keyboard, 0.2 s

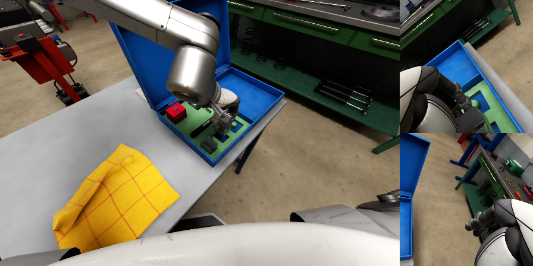R 424 53 402, 0 100 0, -14 0 99, 104, tips 9 -10 133, 25 112 135, 7 113 135, -11 113 131. L 72 366 300, 0 100 -1, -71 -1 -71, 29, tips 15 -27 134, 26 -72 135, 6 -72 136, -11 -47 60. Base. Head -8 54. Camera 1271, 0 81 59, 100 0 0

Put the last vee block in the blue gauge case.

L> d1 f9 x15
